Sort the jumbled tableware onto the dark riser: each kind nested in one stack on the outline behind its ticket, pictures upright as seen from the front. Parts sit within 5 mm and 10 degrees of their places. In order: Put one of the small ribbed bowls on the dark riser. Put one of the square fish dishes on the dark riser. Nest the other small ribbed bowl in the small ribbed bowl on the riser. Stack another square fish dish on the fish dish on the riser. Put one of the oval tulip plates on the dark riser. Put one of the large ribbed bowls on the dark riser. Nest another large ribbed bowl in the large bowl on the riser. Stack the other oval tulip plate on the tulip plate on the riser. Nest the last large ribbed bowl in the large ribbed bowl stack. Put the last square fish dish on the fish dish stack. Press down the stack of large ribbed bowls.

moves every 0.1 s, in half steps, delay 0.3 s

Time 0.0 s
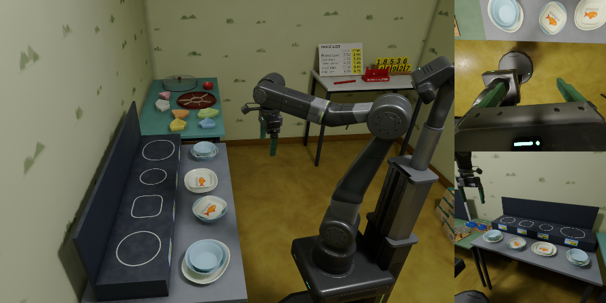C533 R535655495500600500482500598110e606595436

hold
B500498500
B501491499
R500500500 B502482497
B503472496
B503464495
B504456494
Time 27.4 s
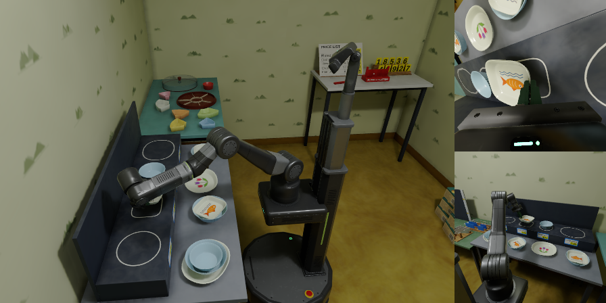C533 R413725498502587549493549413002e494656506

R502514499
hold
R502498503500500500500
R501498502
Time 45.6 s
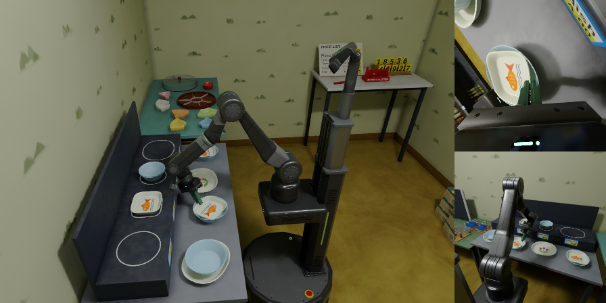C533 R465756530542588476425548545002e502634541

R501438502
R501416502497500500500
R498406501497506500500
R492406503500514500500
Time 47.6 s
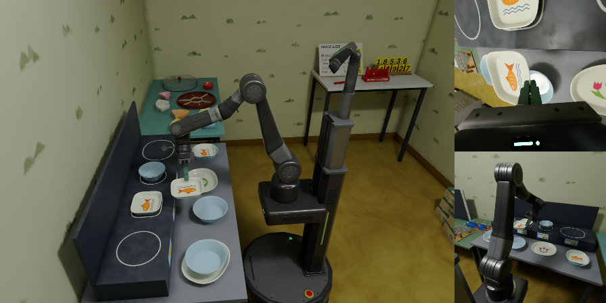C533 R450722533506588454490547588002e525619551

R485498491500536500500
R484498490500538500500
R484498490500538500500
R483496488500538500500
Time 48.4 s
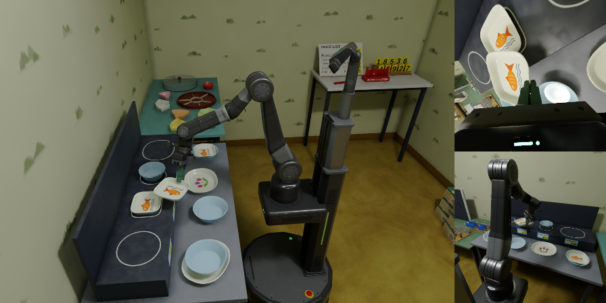C533 R442721529480589459540546580002e531616549

R481498482501538502500
R479498481501538502500
R479500481500538500500
R477502480500536500500
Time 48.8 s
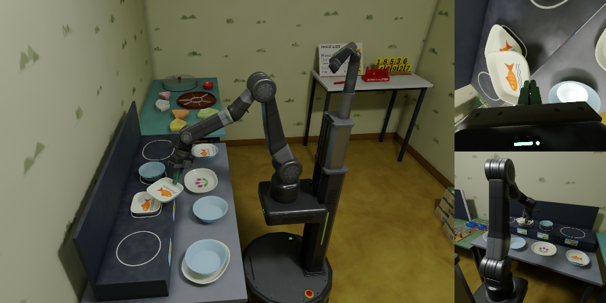C533 R438721525470589466561545566002e533616546

R477502480500536500500
R475502479500536500500
R475502479500536500500
R475502479498534501500
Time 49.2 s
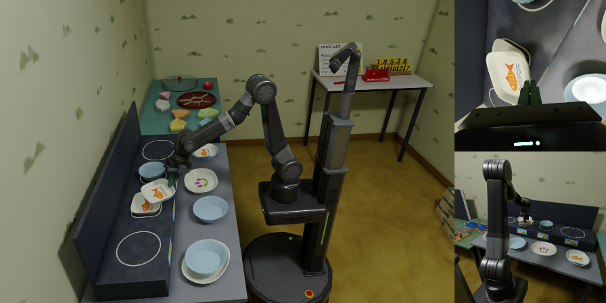C533 R434722522463590475575544549002e532617542

R475504479498534501500
R474506480500534500500
R475510481500530500500
R482514486500522500500
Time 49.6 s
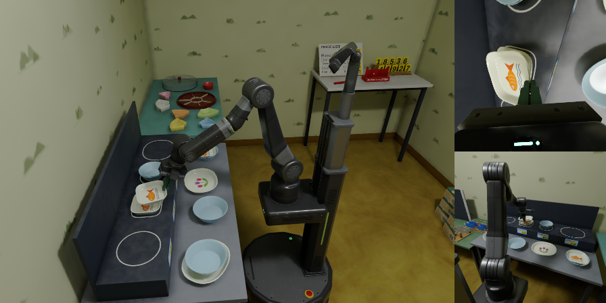C533 R428723517458590486585544528002e529619538

R490512490498514501500
R498506497
R501502502501502502500
hold
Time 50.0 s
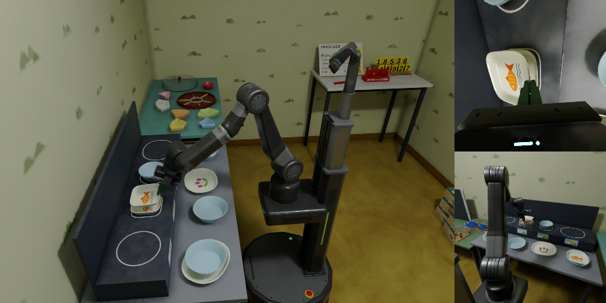C533 R422726512457590496590543508002e523622533

R501498502500500500500
hold
hold
hold
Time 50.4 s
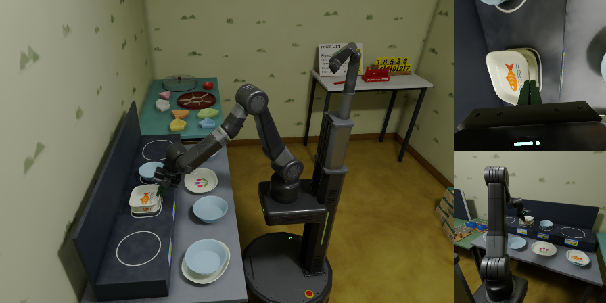C533 R422726512456590497590544506002e522623532

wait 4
R503514500
R503526500500502500500
R503528500
R503518500
R503512500
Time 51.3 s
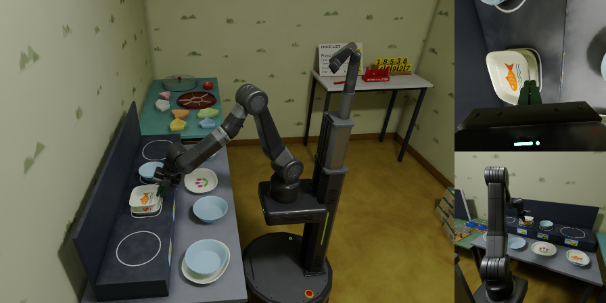C533 R422728512456590497590544506002e522623531

R501508502
R501504502
hold
hold
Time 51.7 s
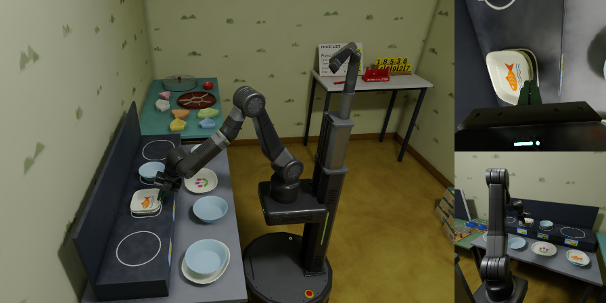C533 R422732512457590497590543506002e520624530

R501498502500500500516
hold
hold
hold
hold
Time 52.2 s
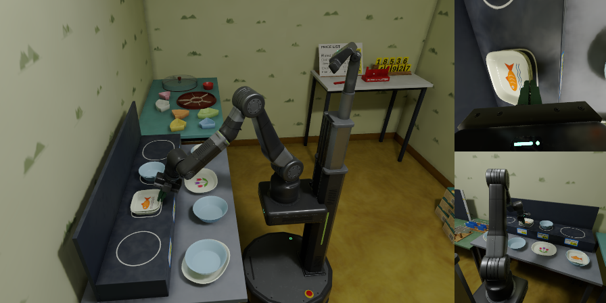C533 R422733512457590497590543506002e519625530

hold
R506490501
R516472500
R523462507
R525464516500498503500
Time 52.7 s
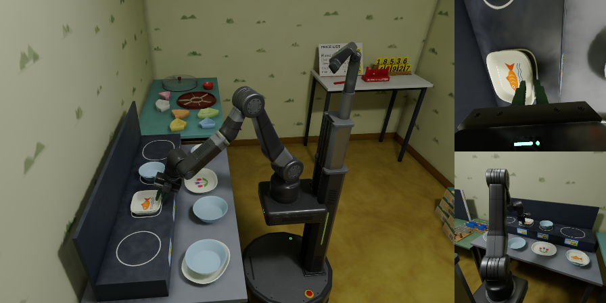C533 R422733512457590497590543506018e519625530

R529482533500496503500
R541504555498492504500
R549520571498490504500
R555526579499488506500
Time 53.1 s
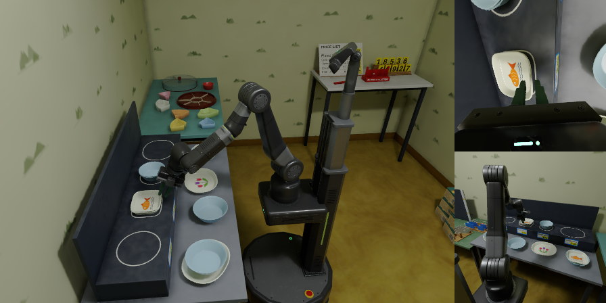C533 R427726514456590497589545506018e525621533

R556526581499488506500
R556526581499488506500
R551524574499490506500
R544522565498492504500
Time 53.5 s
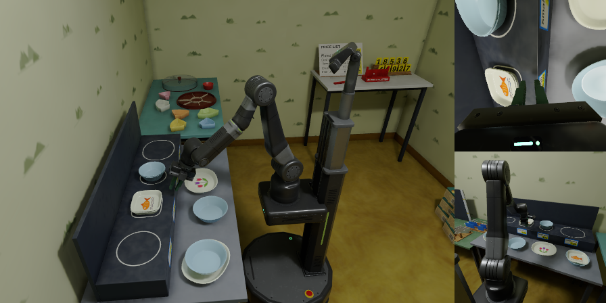C533 R437731529453588492587548513018e531617540

R538518554500492503500
R534516550500492503500
R532516546500492503500
R530516545500494503500
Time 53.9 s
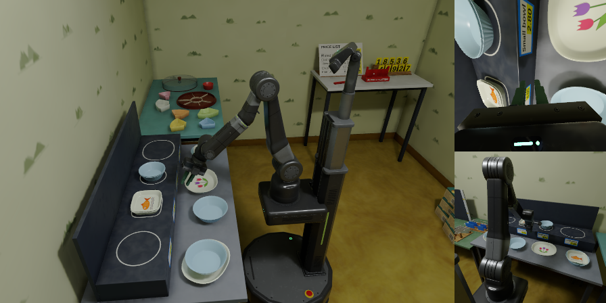C533 R446736543450586488584551518018e536615547

R531514542500494503500
R531514542500494503500
R529514543500492503500
R529514543500492503500
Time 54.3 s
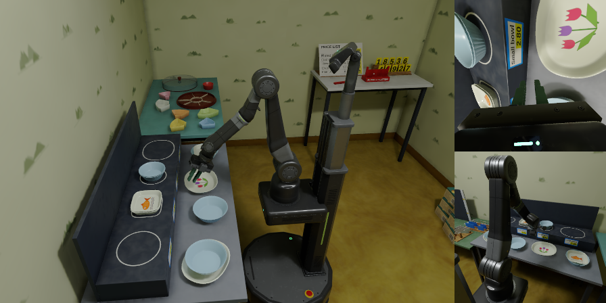C533 R453740555449584484581554522018e537614551

R532516546500492503500
R534516550500492503500
R538518554500492503500
R542522559500492503500
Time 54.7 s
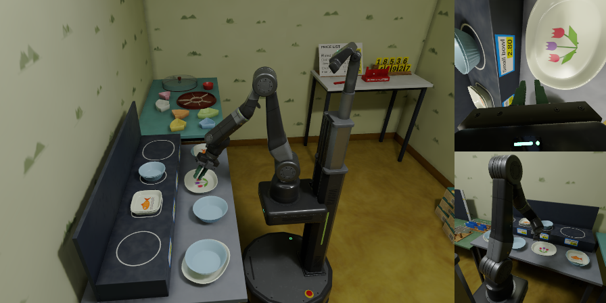C533 R460743564448583481579556526018e537614557

R547524565500490503500
R550524573499488506500
R552526576499488506500
R550526573499490506500
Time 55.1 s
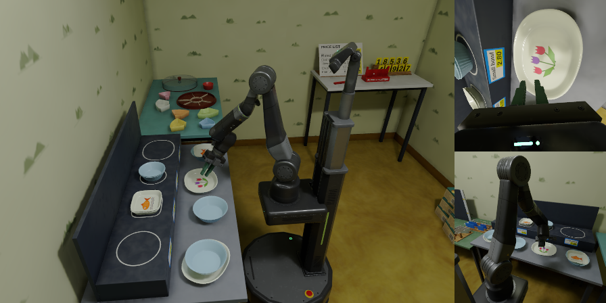C533 R468747576447582477576558530018e536615565

R544522562500492503500
R537518550500492503500
R526512533
R512506516
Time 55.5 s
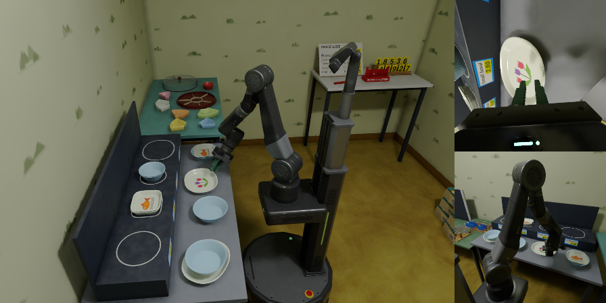C533 R478753592445579472571561535018e534619579

hold
R502500499
hold
hold
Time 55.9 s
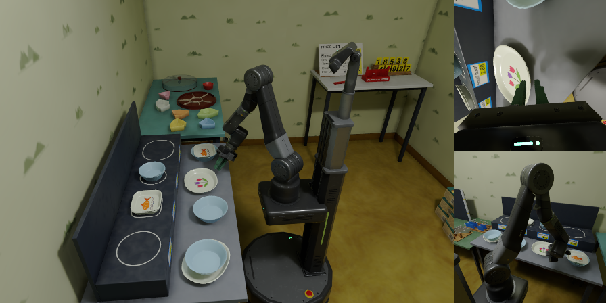C533 R483755599445578470569562537018e534621587

R502500499500498500500
hold
hold
R498502491500502500500
R497504487
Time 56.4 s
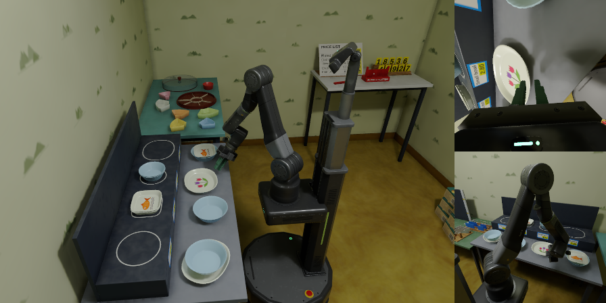C533 R483755599446578470569562538018e534621587

R493510488500502500500
R491514492
R485518491
R485520491
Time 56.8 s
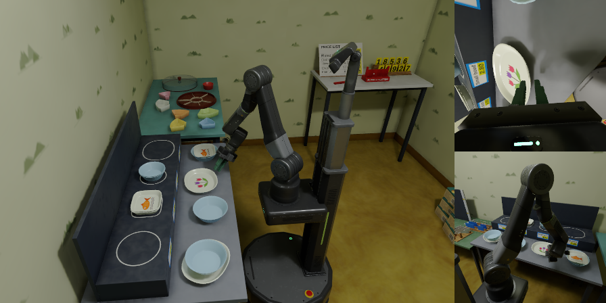C533 R483756598446578470569562537018e533621587

R488518492
R492512493
R496506495
hold
